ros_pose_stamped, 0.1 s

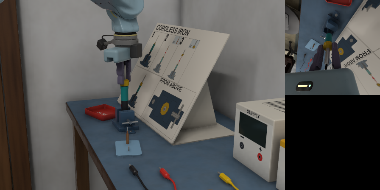R 518 476 138, 0 0 -100, 71 70 0, 22. Camera 258 -509 359, 29 92 -26, 95 -30 0
pose: {position: {x: 0.5182, y: 0.4760, z: 0.1383}, orientation: {x: 0.387, y: 0.922, z: -0.001, w: 0.002}}
gripper: {position: 0.0224}

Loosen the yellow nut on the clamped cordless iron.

pose: {position: {x: 0.5135, y: 0.4777, z: 0.1383}, orientation: {x: 0.137, y: 0.991, z: -0.003, w: -0.002}}
gripper: {position: 0.0000}
